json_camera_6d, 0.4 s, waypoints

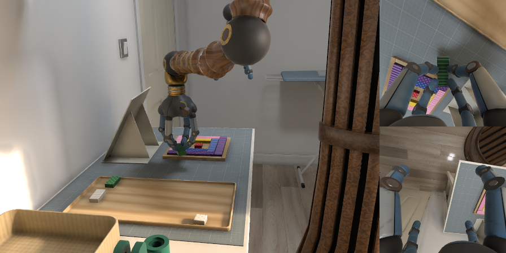R 204 -253 1651, 4 96 29, -74 22 -63, 195, tips 0 -110 179, 109 0 179, 0 109 179, -109 0 179. L -38 61 1214, 4 96 28, -46 27 -84, 34, tips 0 27 178, 27 -1 178, 1 -27 178, -28 1 178. Base. Camera 490, -4 -96 -29
{"right": {"position": [0.204, -0.253, 1.651], "rotation": [0.668, 0.186, -0.721, -0.743, 0.222, -0.631], "gripper": 0.195, "thumb": [0.000, -0.110, 0.179], "index": [0.109, 0.000, 0.179], "middle": [0.000, 0.109, 0.179], "ring": [-0.109, 0.000, 0.179]}, "left": {"position": [-0.038, 0.061, 1.214], "rotation": [0.885, 0.102, -0.454, -0.464, 0.267, -0.845], "gripper": 0.034, "thumb": [0.000, 0.027, 0.178], "index": [0.027, -0.001, 0.178], "middle": [0.001, -0.027, 0.178], "ring": [-0.028, 0.001, 0.178]}, "base": [0.000, 0.000, 0.000]}

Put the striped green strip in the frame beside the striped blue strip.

{"right": {"position": [0.205, -0.253, 1.651], "rotation": [0.668, 0.187, -0.720, -0.743, 0.223, -0.631], "gripper": 0.195, "thumb": [0.000, -0.110, 0.179], "index": [0.109, 0.000, 0.179], "middle": [0.000, 0.109, 0.179], "ring": [-0.109, 0.000, 0.179]}, "left": {"position": [0.040, 0.027, 1.328], "rotation": [0.649, 0.199, -0.735, -0.760, 0.206, -0.616], "gripper": 0.020, "thumb": [0.000, 0.025, 0.177], "index": [0.024, 0.000, 0.177], "middle": [0.000, -0.025, 0.177], "ring": [-0.025, 0.000, 0.177]}, "base": [0.000, 0.000, 0.000]}
